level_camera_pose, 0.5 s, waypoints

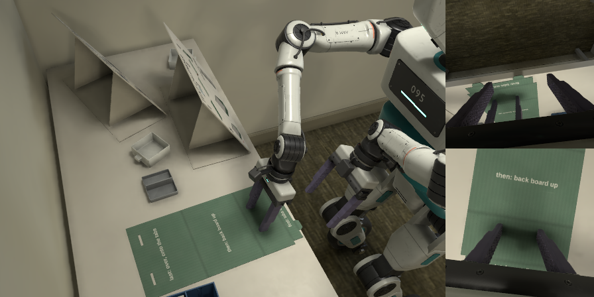R 93 1017 664, -25 96 -11, -40 0 92, 70. L 260 960 659, -46 87 -18, 34 -1 -94, 109. Camera 1033, 0 74 67, 100 0 0
R523754416475596489460500592070 L565740415454587482534499406109

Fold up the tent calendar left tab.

R531757418495600498465500594070 L560751426432568475534499406109
